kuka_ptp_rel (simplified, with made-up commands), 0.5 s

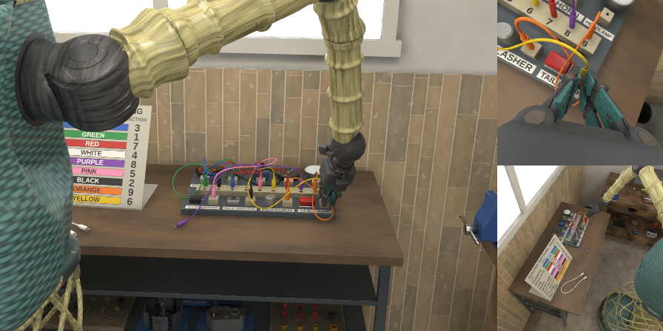R joints 119 41 -7 91 -104 19 44, 764 -580 64, 53 21 -82, 37 -93 0, 11. Torso joints 843. Base. Camera -932 -658 775, 92 16 -35, 18 -98 2

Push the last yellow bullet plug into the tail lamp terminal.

PTP_REL {A1 -0.48, A2 0.72, A3 0.90, A4 -0.26, A5 -0.54, A6 -0.62, A7 -0.14}
GRIP(0.0)
